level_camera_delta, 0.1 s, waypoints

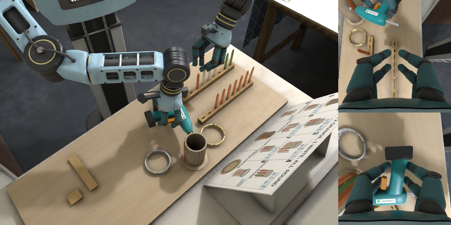R -35 698 468, -17 99 -3, -32 -3 95, 29, tips 19 -15 131, 19 30 131, -19 26 131, -19 -32 130. L 88 632 621, -42 84 -36, -65 0 76, 14, tips 19 15 131, 19 -15 131, -19 -15 131, -19 15 131. Base. Camera 777, -2 82 57, 100 3 0

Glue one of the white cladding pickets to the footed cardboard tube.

R500521501501499499485t500506498i500494499m500494499r500505500 L500521500499500499500t500500500i500500500m500500500r500500500 B500500500
